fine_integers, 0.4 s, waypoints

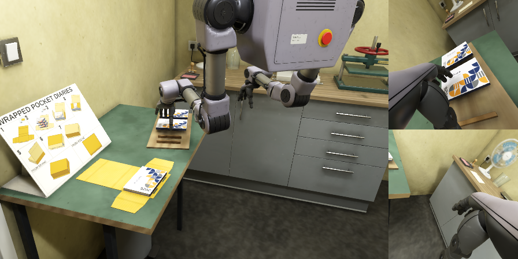R 573 -246 946, 0 0 -100, 100 0 0, 96, tips 15 -12 123, 26 105 124, 5 106 125, -16 106 122, -40 102 103. L 494 212 926, 0 1 -100, -98 19 0, 96, tips 15 21 118, 27 -114 119, 5 -115 121, -17 -115 116, -41 -110 98. Base. Camera -738 595 1518, 83 -34 -44, -37 -93 3
57298,-24640,94633,22207,22201,-10,9600,1502,-1208,12305,2592,10544,12443,500,10634,12532,-1610,10620,12174,-3973,10203,10318,49378,21154,92613,-19936,24217,102,9600,1478,2102,11817,2692,-11437,11917,500,-11518,12063,-1703,-11513,11609,-4149,-10993,9774,0,0,0

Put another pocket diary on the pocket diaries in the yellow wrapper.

57329,-24637,94645,22214,22214,2,9600,1499,-1201,12307,2591,10539,12445,500,10631,12533,-1610,10615,12175,-3972,10200,10320,55821,17330,91670,-17313,26113,-46,9600,1553,2028,11804,2725,-11430,11921,500,-11542,12028,-1701,-11517,11604,-4144,-10926,9818,1,0,0
